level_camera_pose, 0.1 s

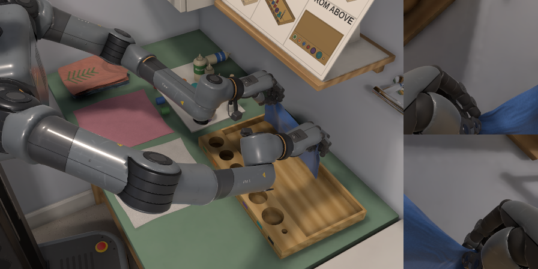R 286 857 849, 50 83 26, 73 -56 39, 0, tips 18 47 120, 24 58 125, 6 57 124, -13 51 121. L 199 834 1016, 51 82 28, -72 58 -38, 0, tips 19 -45 121, 25 -60 124, 6 -50 126, -13 -49 121. Camera 991, -1 69 72, 100 1 0
R572714462550583526573444539000t500500500i500500500m500500500r500500500 L550708504551582528428558462000t500500500i500500500m500500500r500500500

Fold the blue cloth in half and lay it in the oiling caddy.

R573715463550583526573444538000t504524487i498476489m500491496 L551710505551581528428558463000t503473485i499516494m500513493
